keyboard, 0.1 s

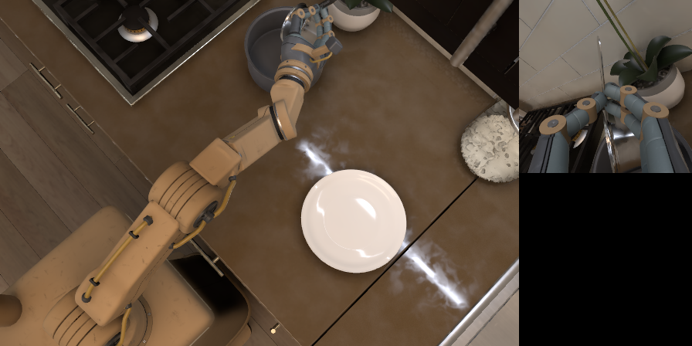R 102 783 508, 32 12 94, 75 57 -33, 0, tips 0 -6 121, 10 5 123, -10 5 123. Camera 985, 0 96 27, 100 0 0

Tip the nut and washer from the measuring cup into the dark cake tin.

> a5 f4 w1 k1 l4
